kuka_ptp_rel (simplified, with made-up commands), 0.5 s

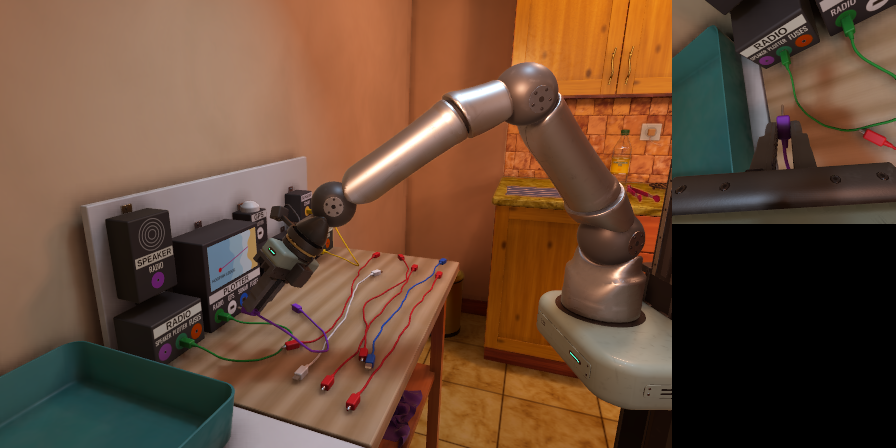R joints -26 38 -17 88 20 16 36, 736 169 125, 63 10 -77, -44 -77 -46, 14. Torso joints 503. Base. Camera 569 856 454, 3 -96 -26, -100 -3 -1

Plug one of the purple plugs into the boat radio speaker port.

PTP_REL {A1 11.89, A2 18.90, A3 12.56, A4 -24.99, A5 1.67, A6 3.20, A7 -9.67}
GRIP(0.0)
